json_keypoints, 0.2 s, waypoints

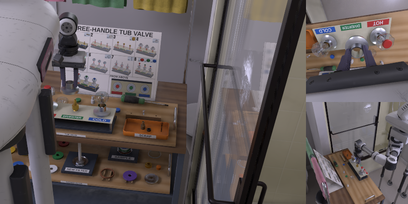R 586 -179 1025, -1 1 -100, 6 100 1, 32. Base. Camera -644 -339 1700, 85 -10 -52, -8 -99 7
{"arm": {"points": [586.4, -180.6, 1144.9, 583.9, -204.8, 1024.6, 587.2, -153.4, 1025.2]}, "base": [0.0, 0.0, 0.000]}

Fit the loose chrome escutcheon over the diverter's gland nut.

{"arm": {"points": [584.8, -195.4, 1114.9, 582.9, -218.6, 994.8, 585.7, -171.4, 995.0]}, "base": [-0.3, 0.4, 0.000]}
